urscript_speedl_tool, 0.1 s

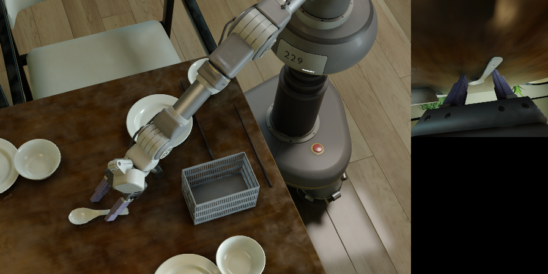R -189 1543 731, -56 70 -43, 61 0 -79, 54. Camera 1563, 3 85 52, 100 -4 0

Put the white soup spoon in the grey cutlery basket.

speedl(in_tool([0.000, 0.000, 0.000, 0.00, 0.00, 0.00]), a=5)
rq_move(179)
